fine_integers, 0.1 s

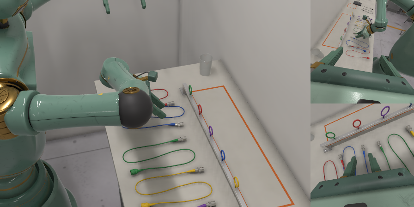R 529 -95 71, 64 -11 -76, -18 -98 0, 36. L 488 195 286, 1 -82 -57, -100 -1 1, 110. Camera 277 -1067 997, 17 72 -67, 97 -25 -2
52926,-9474,7077,28823,-2615,10652,3600,48812,19493,28644,16555,-16311,8569,11000

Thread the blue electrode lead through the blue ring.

53112,-9525,6664,28834,-2680,10559,3600,48947,19502,28526,16557,-16297,8549,11000
